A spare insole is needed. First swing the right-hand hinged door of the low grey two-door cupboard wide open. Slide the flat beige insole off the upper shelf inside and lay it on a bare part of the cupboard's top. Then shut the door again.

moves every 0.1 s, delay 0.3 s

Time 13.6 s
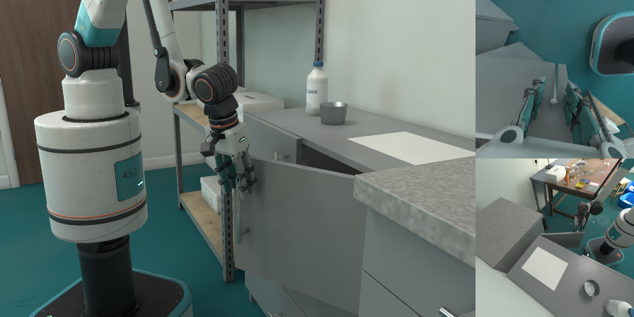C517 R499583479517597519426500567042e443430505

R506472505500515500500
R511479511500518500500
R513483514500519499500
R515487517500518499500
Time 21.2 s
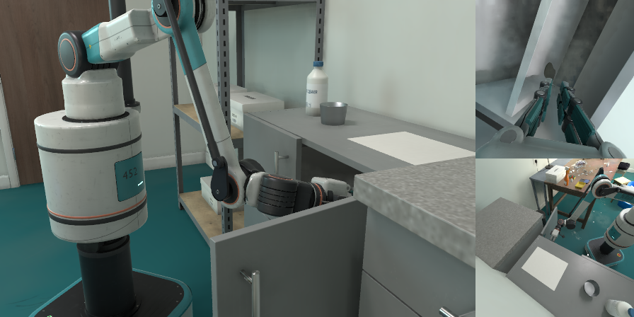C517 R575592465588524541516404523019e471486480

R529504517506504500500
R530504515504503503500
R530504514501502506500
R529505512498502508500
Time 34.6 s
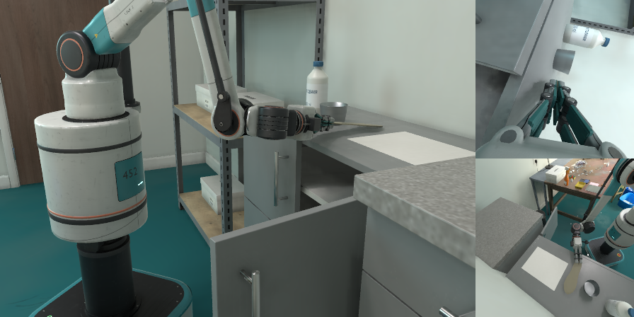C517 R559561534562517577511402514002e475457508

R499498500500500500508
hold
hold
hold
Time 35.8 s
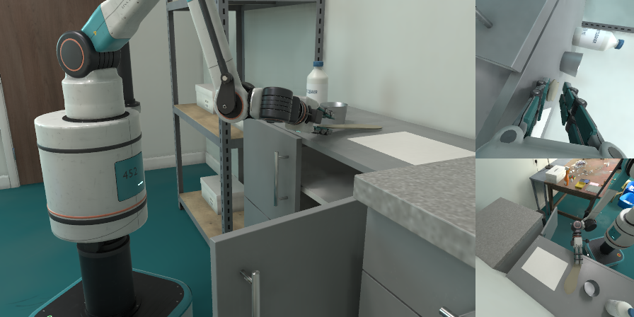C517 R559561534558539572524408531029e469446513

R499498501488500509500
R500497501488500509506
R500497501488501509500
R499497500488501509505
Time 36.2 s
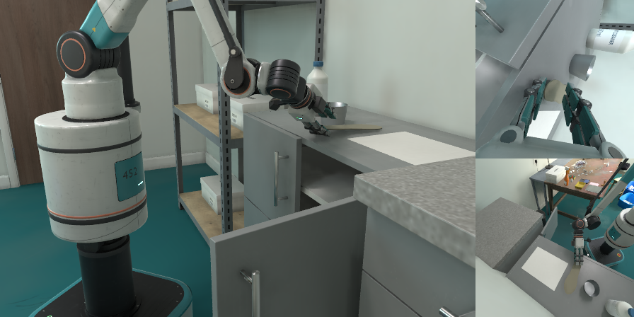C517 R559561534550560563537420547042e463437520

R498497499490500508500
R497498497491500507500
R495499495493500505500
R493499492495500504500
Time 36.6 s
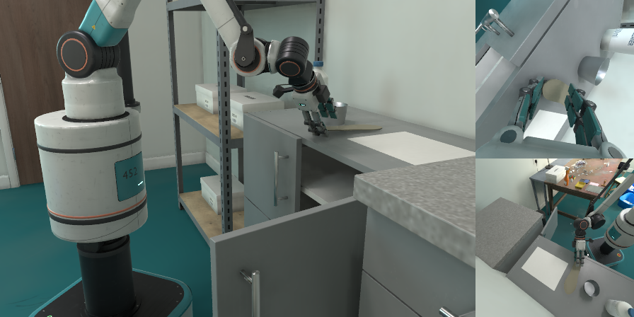C517 R559560534542575552547433558053e459433526

R491498489497500503500
R490498488498500501503
R493499492499500500503
hold
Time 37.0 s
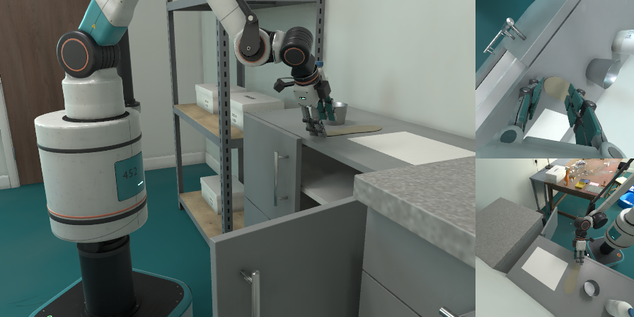C517 R557560531535583544552444565053e456430528

hold
hold
hold
hold
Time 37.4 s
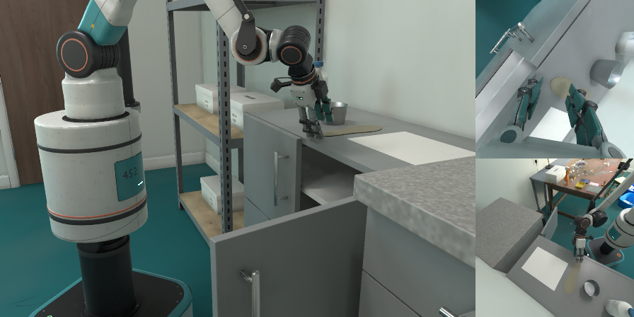C517 R555561529535583543552444565056e455429527

hold
hold
R498498499
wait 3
R496496488500501500500
R493494476500502500497
R490492464499502501500
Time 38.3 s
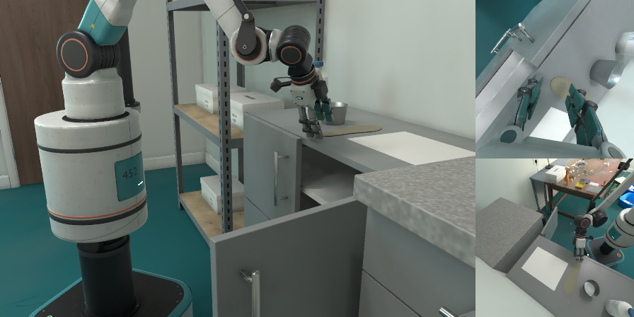C517 R555560529535583543552444565056e455429527

R489492456499503501494
R488493451499503501500
R488495450499503501497
R489496450499503501500
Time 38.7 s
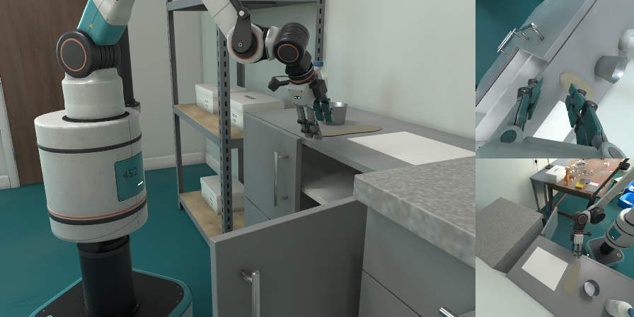C517 R552558517535584542554446564050e452428522

R489497451498503501496
R489498451498503501500
R489498450499503501497
R489499450499503501500
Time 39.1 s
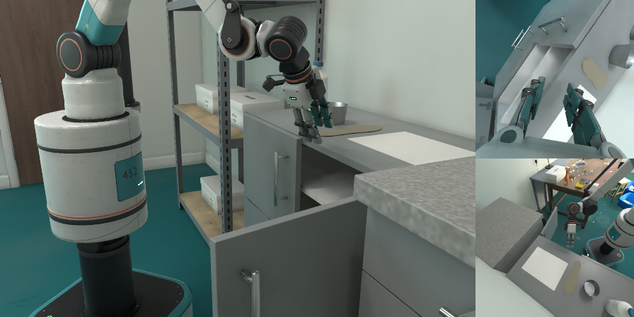C517 R547557494536585539558447562044e449429514

R489498451498503502496
R489498451498503502500
R489498451498503501497
R488498451499504501500
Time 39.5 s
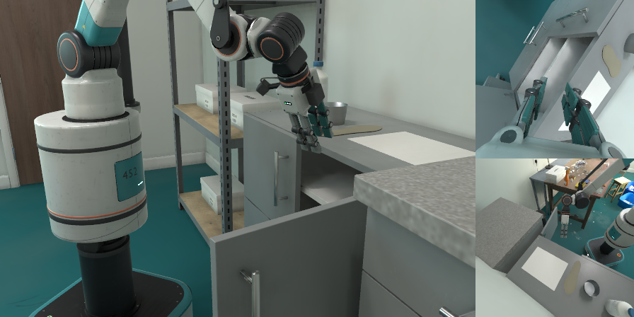C517 R542556472536586536561449560037e447432505

R489498451499503501496
R489498451498503501500
R489499451498503501496
R489498452498503501500
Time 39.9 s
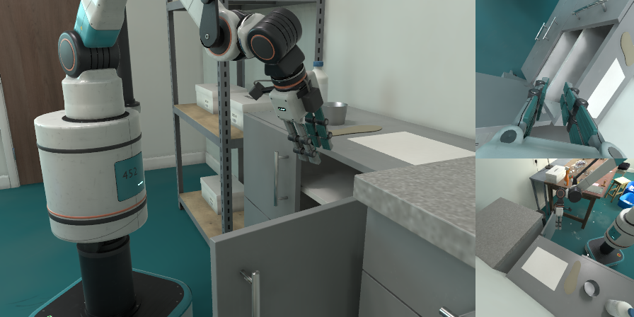C517 R537556449536587533565451558030e446437496

R490498451499504501497
R490499451499504501500
R491500451498503501496
R493501452498503501500
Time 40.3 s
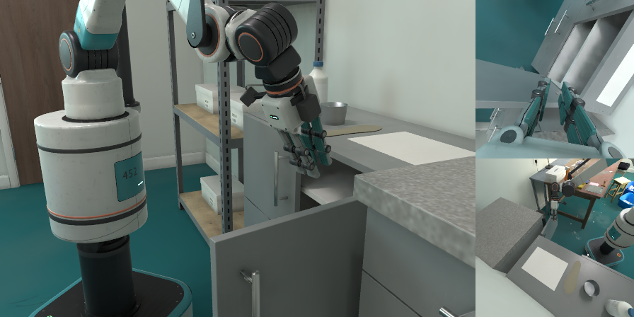C517 R533556427536588530569453556022e444443486

R494504452498503500497
R494511454498504500500
R493519458498504501500
R489528468498504501500
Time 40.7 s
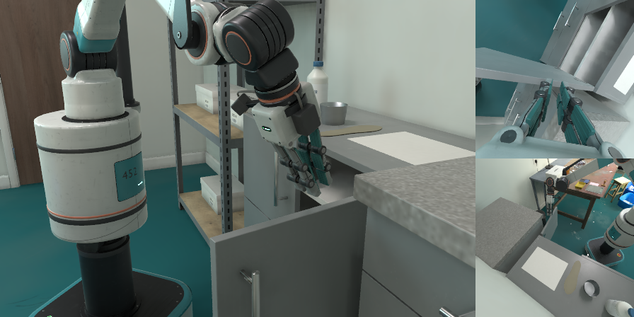C517 R529557404536589528572455553015e444454476

R485533479499504501500
R486528489
R489520494499502500500
R494509499
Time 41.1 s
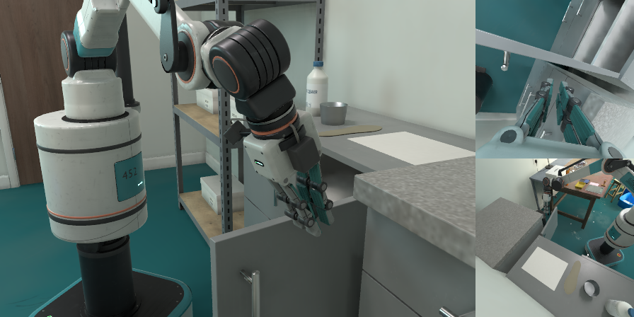C517 R525567387536590524576457549014e444467467

R498501501
hold
hold
hold
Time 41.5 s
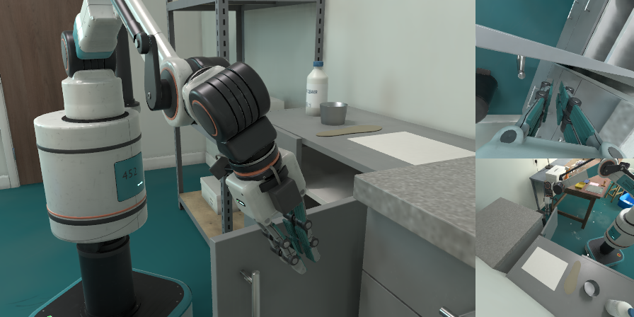C517 R521575384536590523577457548014e443470465

hold
R500498502
R501498503
hold
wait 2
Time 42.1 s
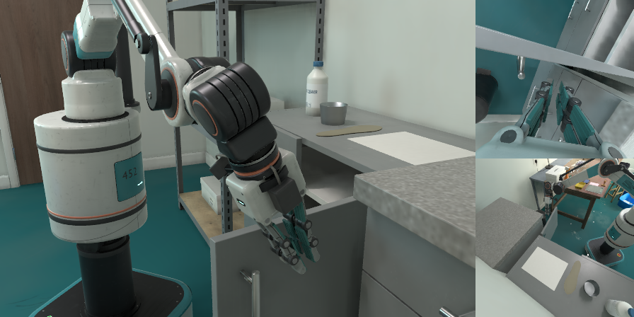C517 R521575384536590523577457548014e443469465

R494498507
R488497515
R485497520500501500500
R483497523500502500500
R480498530500504501500
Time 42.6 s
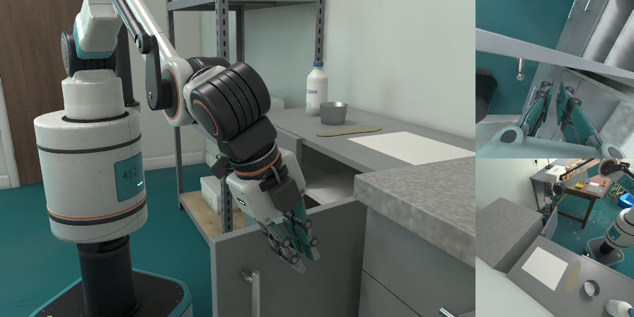C517 R519575387536590523577457548014e442466467

R478498538500505501500
R479498543500506500500
R481498545500506500500
R484498547501506501500
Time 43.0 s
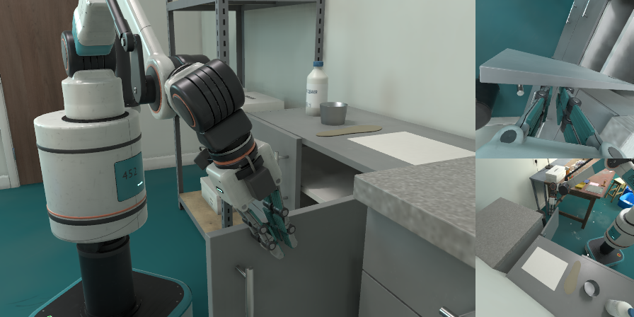C517 R511575398537591520579458544014e438453473

R487498547501507501500
R491498547500507500500
R494498548501506500500
R498498549501506501500
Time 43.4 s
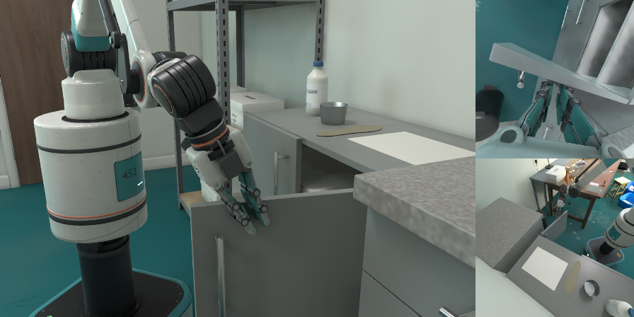C517 R504575419539591516583458536014e435440483

R501498549500506501500
R504498549500506500500
R508498548501506500500
R511499547501506500500
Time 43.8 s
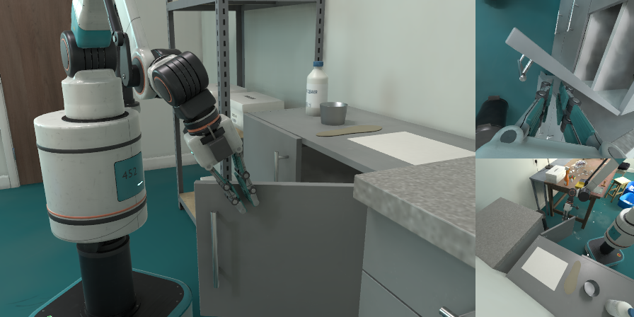C517 R502575440540591512587458526014e435432493

R514499546501506500500
R518498545500507500500
R521498543500507500500
R523499541501506499500
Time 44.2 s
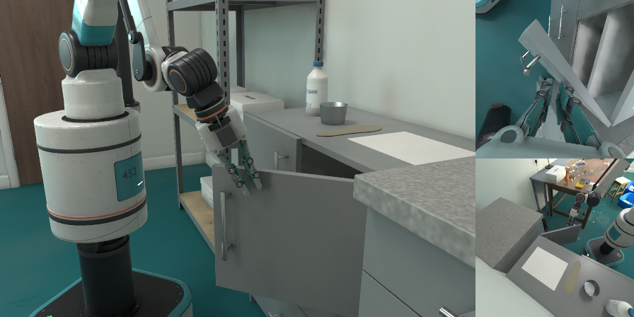C517 R505575459541591508589458519014e437429501

R524499537501505499500
R524498532500505500500
R523498528500505500500
R521498523501504498500
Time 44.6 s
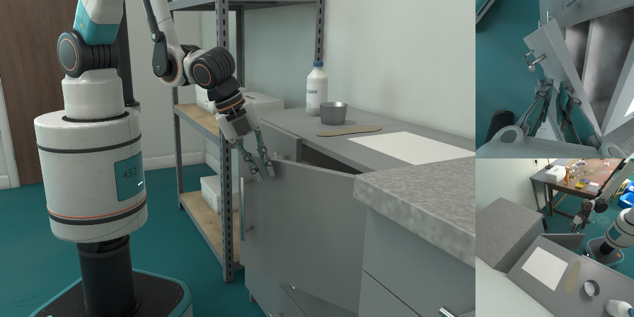C517 R515575478542591504590458509014e442427511

R520498519501503497500
R516499515500503497500
R514499512500503497500
R513498510501502496500
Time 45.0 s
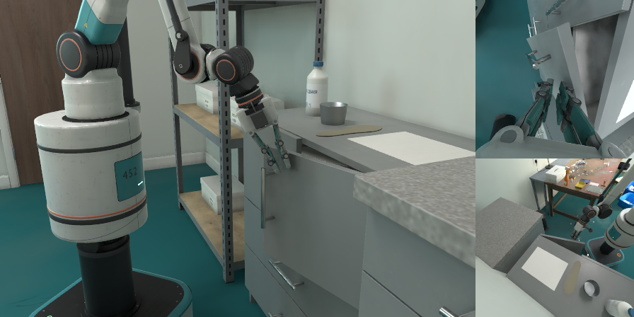C517 R527575492543590500590457501014e448427520

R513498509500502495500
R512499509500502495500
R512498509500502495500
R511498507500502495500
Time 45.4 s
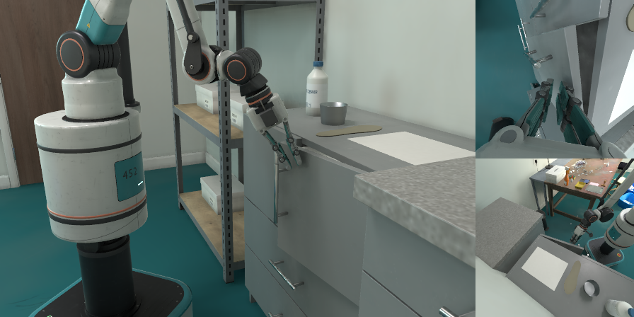C517 R534575497547588499588453498014e452428522

R509498506500501495500
R506498504500501496500
hold
hold
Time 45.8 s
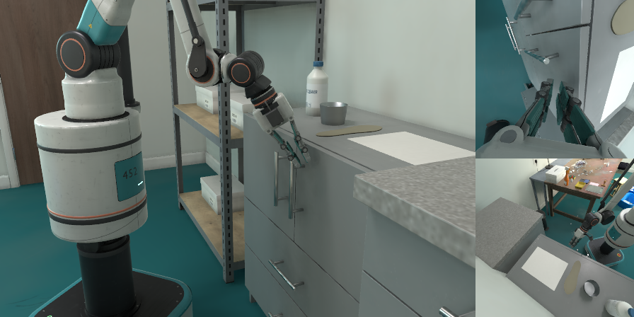C517 R539574500553585497585447495014e454429523

hold
hold
R499499499
R498500498
hold
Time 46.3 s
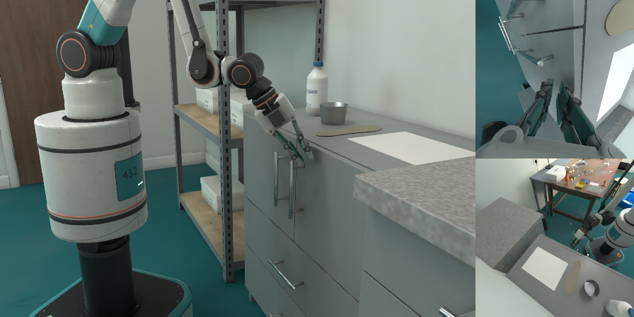C517 R540574501556583496583444495014e455430524

hold
hold
R494491498500500500505
R487482495500500500529
R480474495
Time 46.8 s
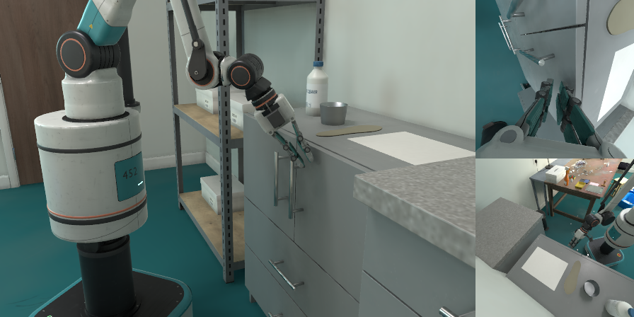C517 R540575501556583496583444495014e455430523

R477469495500500500540
R477467497500500500540
R478468499500500500540
R480470500500500499537
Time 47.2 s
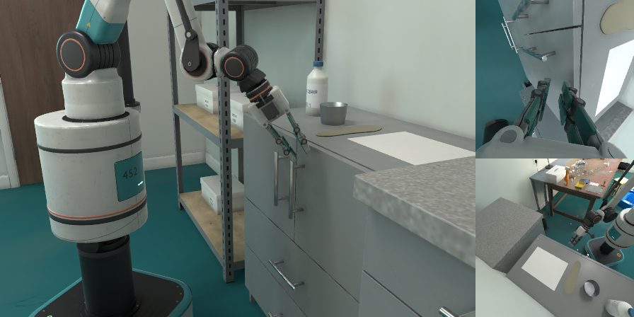C517 R535568499555583496583445495036e447425525

R481472501500500499528
R485478500
R490484500
R495492500
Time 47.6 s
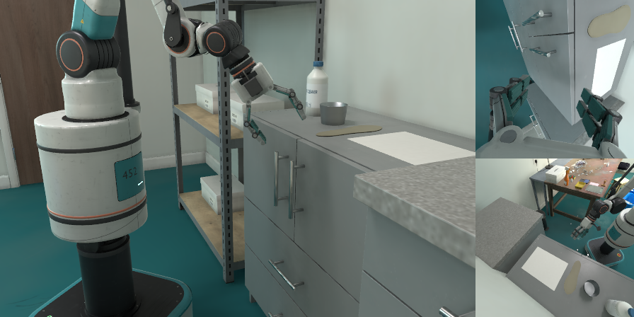C517 R525554499555583497583445495106e429415531

R498497500
hold
hold
hold
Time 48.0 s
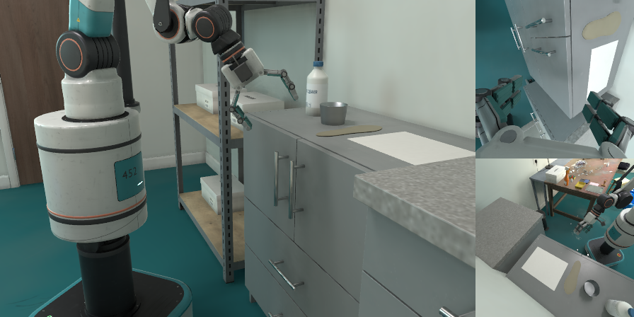C517 R521547499555583497583444495120e419412535

hold
hold
hold
hold
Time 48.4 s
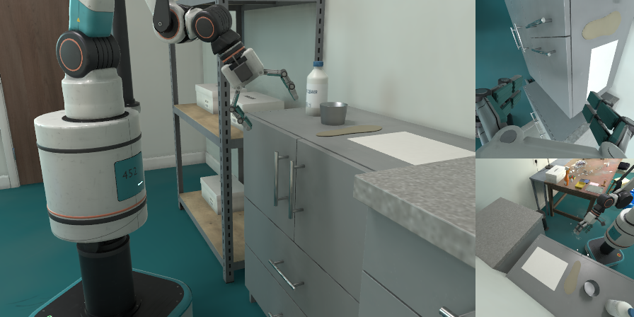C517 R521547499556583497583444495120e419412535

hold
hold
hold
hold
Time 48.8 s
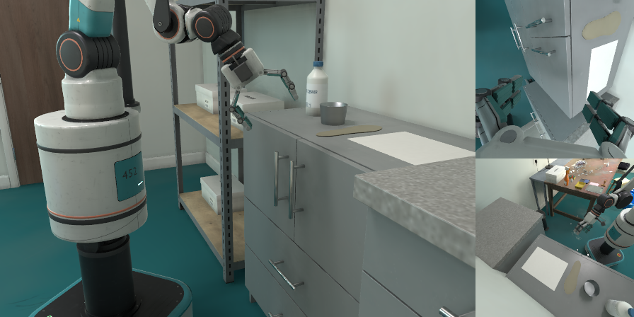C517 R521547499556583497583444495120e419412535

done
